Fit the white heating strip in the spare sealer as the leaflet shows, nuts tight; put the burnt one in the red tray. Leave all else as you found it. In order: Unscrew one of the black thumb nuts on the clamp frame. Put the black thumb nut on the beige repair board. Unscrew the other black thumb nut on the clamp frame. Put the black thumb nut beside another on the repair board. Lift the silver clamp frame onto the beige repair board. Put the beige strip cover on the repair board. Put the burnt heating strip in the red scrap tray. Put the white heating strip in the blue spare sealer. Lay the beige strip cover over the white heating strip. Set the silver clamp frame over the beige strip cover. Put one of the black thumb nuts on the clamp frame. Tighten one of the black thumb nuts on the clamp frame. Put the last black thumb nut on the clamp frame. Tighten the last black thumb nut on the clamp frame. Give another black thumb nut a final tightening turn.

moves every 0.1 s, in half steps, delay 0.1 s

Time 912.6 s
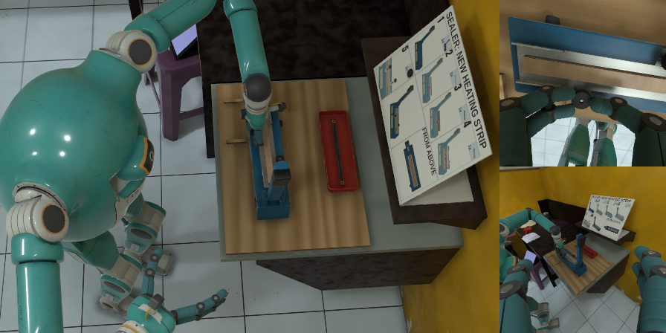C563 R479817355554529579582503443126t500425646i512574647m488574647e407862315 L516930496500600500510500401016t500517629i512483631m488484631e494852565

L498500500500612500500
L498500500500610500500
L498500500498612500500
L498500500498612500500e500488500
L498500500500612500500
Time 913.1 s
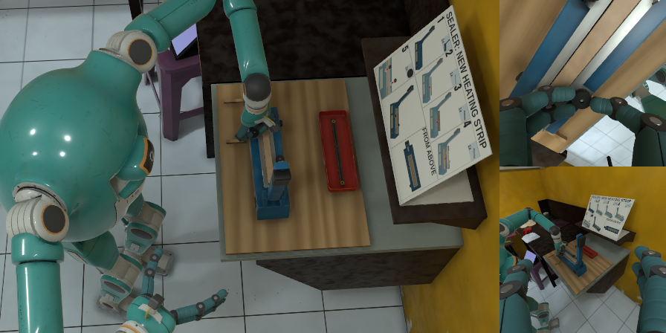C563 R479817355554529579582503443126t500425646i512574647m488574647e407862315 L516930496500600500419500441016t500517629i512483631m488484631e494851565

L498500500500612500500
L498500500500612500500
L498500500500612500500
L500500500500612500500
L500500500500612500500
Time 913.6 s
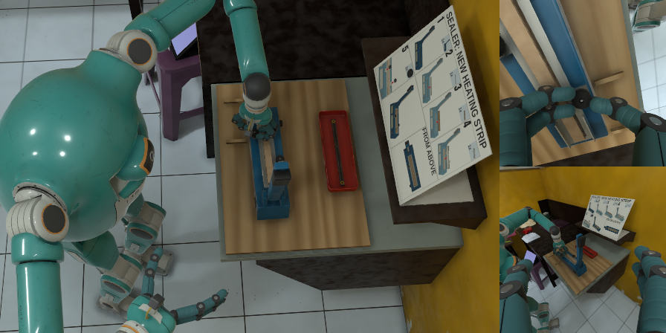C563 R479817355554529579582503443126t500425646i512574647m488574647e407862315 L516930497500600500409500542016t500517629i512483631m488484631e494849565

L500500500500604500500
L498500500500564500500
L498500500
hold
L498500500500500500500
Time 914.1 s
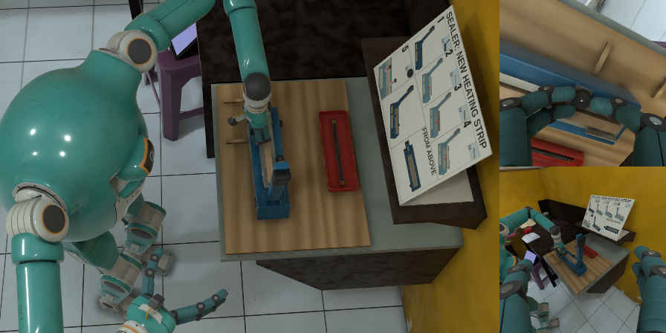C563 R479817354554529579582503443126t500425646i512574647m488574647e407862315 L516930497500600500458500591016t500517629i512483631m488484631e494849565

hold
Lt500496498i500506497m500506497
L498500500500502502500t500499499i500502499m500502499
L498498500500504502500t500501500i500499500m500499500
L498496500500500500500t500502500i500498500m500498500
L498496500500488500500t500504500i500496500m500496500
L500496500500454500500i500496500e500492500
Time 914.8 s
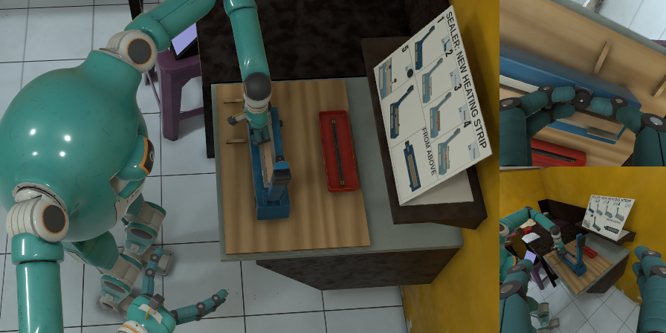C563 R479817354554529579582503443126t500425646i512574647m488574647e407862315 L516930497500600500460500592017t500518629i512483631m488483631e494849565

L500498500500420500500m500497500
L500498500500404500500
L500500498500400500500t500501501
L500500498502400500500
L500502500502400500500
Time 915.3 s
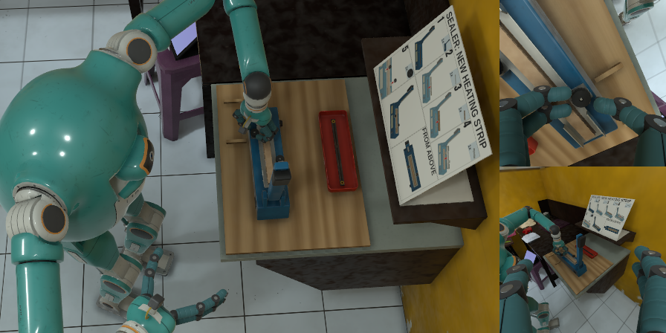C563 R479817355554529579582503443126t500425646i512574647m488574647e407862315 L516929497500600500410500544025t500521629i512479631m488480631e494848565

L500502500500400500500
L501500498500400500500e500496502
L500500498500400500500
L500500498502400500500
L500502500502402500500
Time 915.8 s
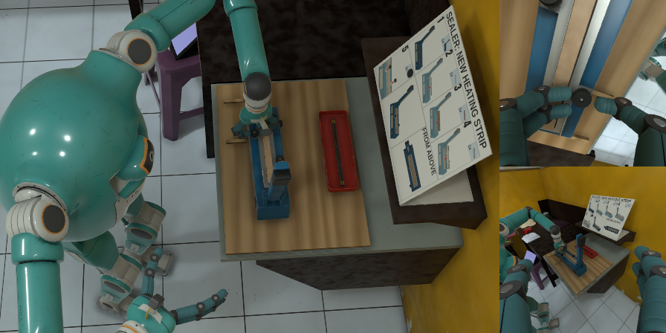C563 R479817354554529579582503443126t500425646i512574647m488574647e407862315 L516930496500600500412499453025t500522630i512479631m488479631e494849565

L502502500500408500500
L502502500500442500500
L500502500500480500500
L500500500
hold
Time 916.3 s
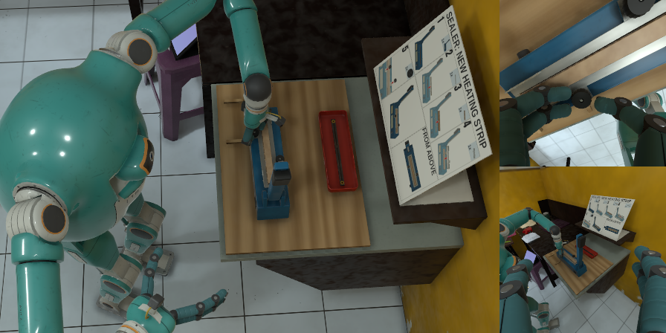C563 R479817355554529579582503443126t500425646i512574647m488574647e407862315 L516930496499600500457500410025t500522630i512479631m488479631e494851565

L500500500500500498500t500495500i500505500m500505500
L500502500500496498500t500494500m500506500
L500504500500496500500i500506500
L500504500500498500500t500497500i500506500m500506500
L500504500500498500500t500502499i500501499m500502499
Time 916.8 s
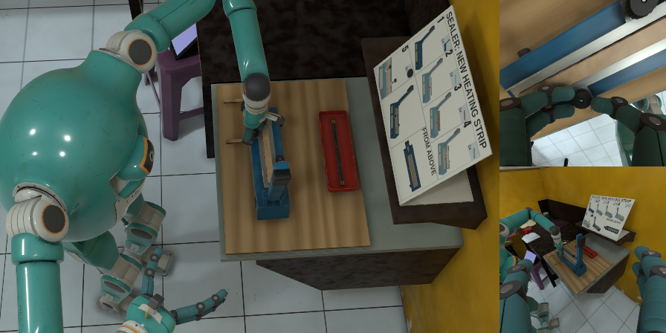C563 R479817355554529579582503443126t500425646i512574647m488574647e407862315 L516930496500600500458500409017t500518630i512483631m488483631e494851565

Lt500494496i500506496m500507496
Lt500487491i500512492m500512492
Lt500482488i500516491m500516490
L500502498500506500500t500482489
L500502498500534500500t500481489i500517491m500518491
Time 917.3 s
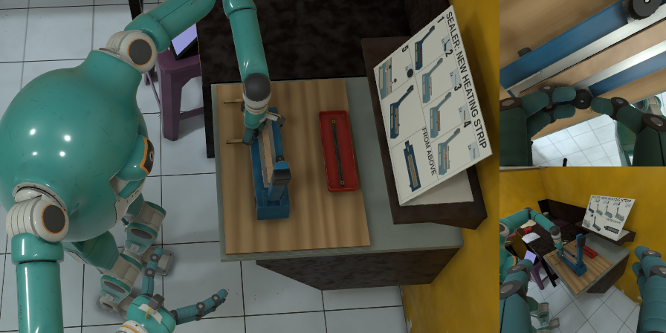C563 R479817355554529579582503443126t500425646i512574647m488574647e407862315 L516930496500600500459500409016t500518629i512484631m488484631e494851565

L498502499500564500500
L498502500500576500500m500518490
L498502500500580502500
L498502500500580502500
L498502500498580500500e500492500
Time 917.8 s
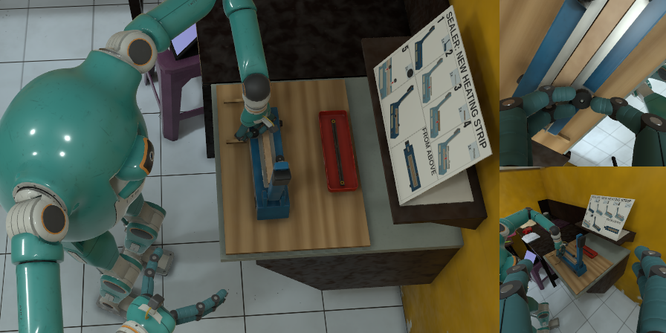C563 R479817354554529579582503443126t500425646i512574647m488574647e407862315 L516930496500600500418500443016t500517629i512484631m488484631e494851565

L498502500498582500500
L498502500500580500500
L499502502500580500500
L499502502500580502500
L499502502500578502500
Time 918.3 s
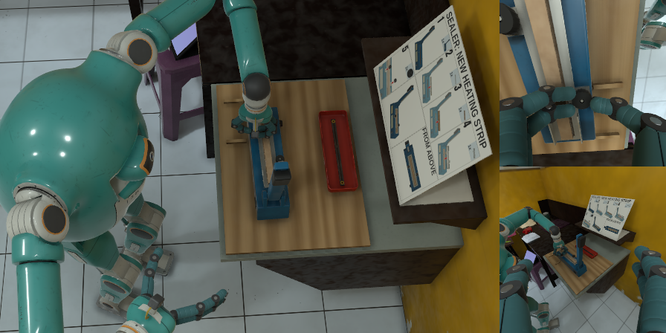C563 R479817354554529579582503443126t500425646i512574647m488574647e407862315 L516930497501600499401501514016t500517629i512484631m488484631e494849565

L499502502500574500500
L499502502500546500500
L499502502500516500500
hold
hold
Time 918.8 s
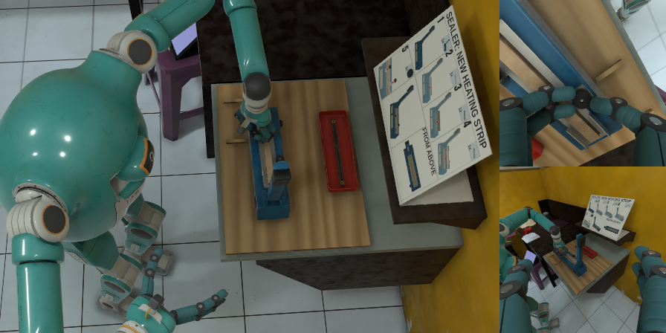C563 R479817354554529579582503443126t500425646i512574647m488574647e407862315 L516930497500600499419501559016t500517629i512484631m488484631e494849565

Lt500490495i500510495m500510495
L498502500500498500500t500501500i500501500m500501500
Lt500502500i500499500m500499500
L498500500t500503500i500497500m500497500
L500492498500492502500t500504500i500495500m500495500
L504482493500476500500t500504500i500494500m500494500e506490490
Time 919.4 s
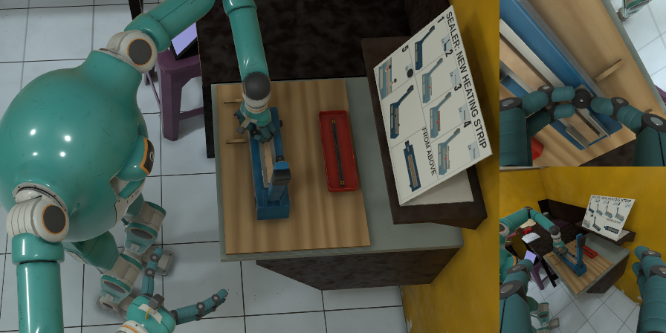C563 R479817355554529579582503443126t500425646i512574647m488574647e407862315 L516930497500600499419501559018t500519629i512483631m488483632e494849565

L516484482502450500500i500496499m500496499
L523490474500430500500i500499499
L526496469500420500500m500500499
L526496469500416500500
L524496470500416500500
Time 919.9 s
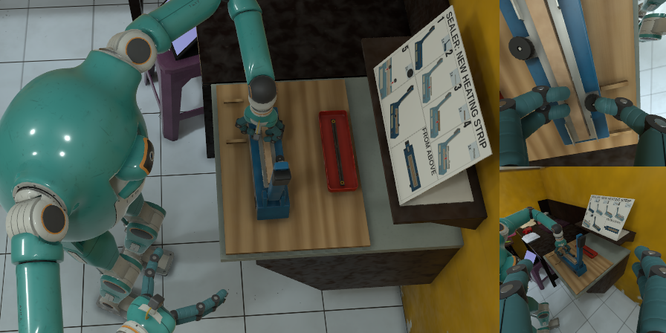C563 R479817354554529579582503443126t500425646i512574647m488574647e407862315 L520927492500600500401500513027t500523629i512478631m488478631e497850561

L524496472500416500500
L526498469500416500500
L524498470502416500500e522510470
L524496470501418498500
L524496472500418498500
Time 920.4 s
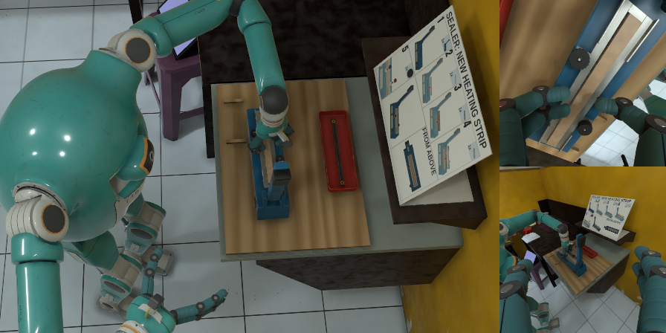C563 R479817355554529579582503443126t500425646i512574647m488574647e407862315 L527926484500600500421500439027t500523629i512478631m488478631e503855553

L524498472500418500500
L522498472500422500500
L517498478500440500500
L513498485500458500500
L507498494500478498500
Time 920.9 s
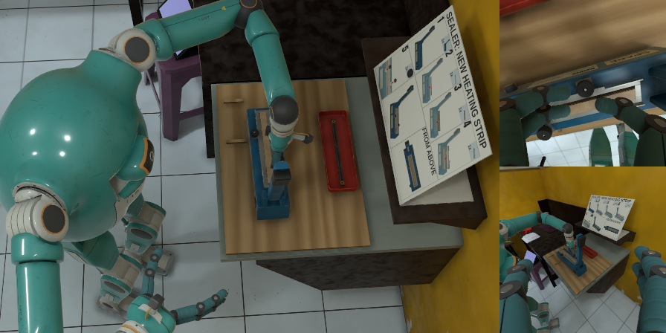C563 R479817354554529579582503443126t500425646i512574647m488574647e407862315 L533925476500600500480500402027t500523629i512478631m488478631e508858546

hold
L500500500500500500500
hold
L500502500
L500512500i500501500m500501500
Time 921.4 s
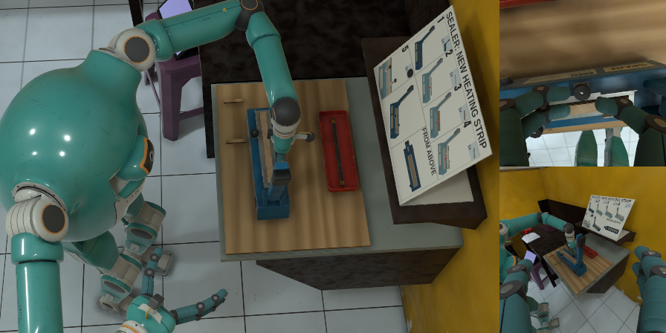C563 R479817355554529579582503443126t500425646i512574647m488574647e407862315 L533925475500600500490500401027t500523629i512478631m488478631e508859545

L498520500
L498522500
L500520500
L500514498
hold
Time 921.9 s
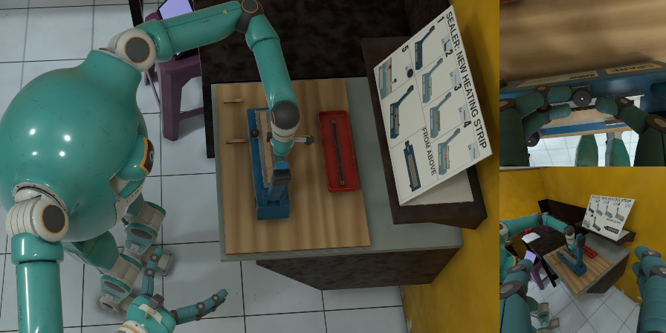C563 R479817355554529579582503443126t500425646i512574647m488574647e407862315 L533930475500600500490500401026t500523629i512479631m488479630e508861545

L500500500
hold
Lt500496500i500504500m500504500
L500502500500496500500t500495500i500505500m500505500
L500502500500494500500i500505500m500505500
L500502500t500497500i500505500m500505500
